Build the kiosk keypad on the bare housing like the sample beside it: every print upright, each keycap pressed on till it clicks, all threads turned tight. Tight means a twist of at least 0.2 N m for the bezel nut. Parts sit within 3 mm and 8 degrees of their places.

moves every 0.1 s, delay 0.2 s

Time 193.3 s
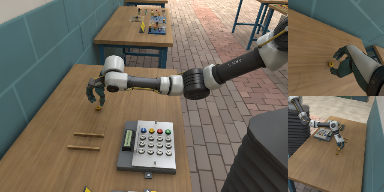C535 R451640435501600499417501556036t515521624i524572625m506572625r490540566l479539560e552599412

R501501499
hold
hold
hold
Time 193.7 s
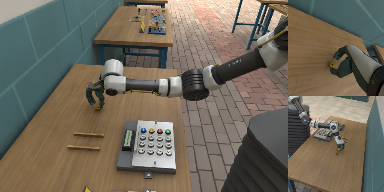C535 R451643435500600500417500556036t515521624i524572625m506572625r490540566l479539560e552599411

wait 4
R502497500500501500500
hold
hold
hold
R503506499t500505500i500495500m500495500
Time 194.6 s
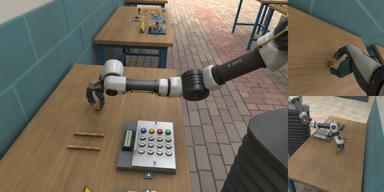C535 R451643436501600500418500557036t515521624i524572625m506572625r490540566l479539560e552599411

R504514499
R504513499i500495500m500495500
Rt500504500i500495500m500495500
R502499499i500495500m500495500
Rt500504500i500495500m500495500
